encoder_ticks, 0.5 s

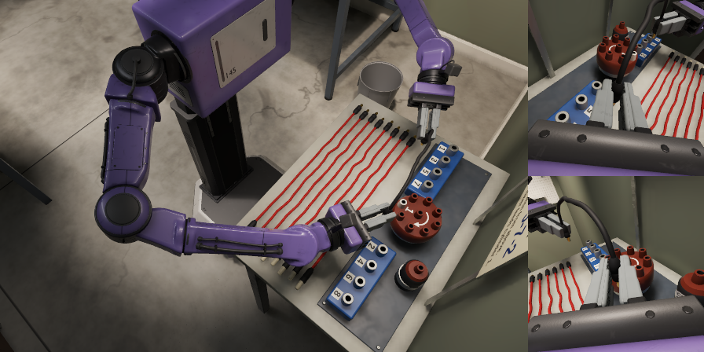R joints 75 51 83 93 19 -26 69, 599 -65 159, 41 90 -13, 91 -41 0, 14. L joints 54 72 113 110 117 30 -62, 555 179 161, 49 -77 -40, -84 -54 0, 14. Torso joints 785. Base. Camera 645 -455 867, -37 34 -86, 73 69 -4
2900,2629,2997,3108,2261,1748,2832,14,2659,2869,3338,3300,3380,2389,1346,14,785,0,0,2048

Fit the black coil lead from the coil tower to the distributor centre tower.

2776,2666,3138,3166,2302,1893,2682,0,2732,2846,3228,3398,2737,2226,2125,0,785,0,0,2048
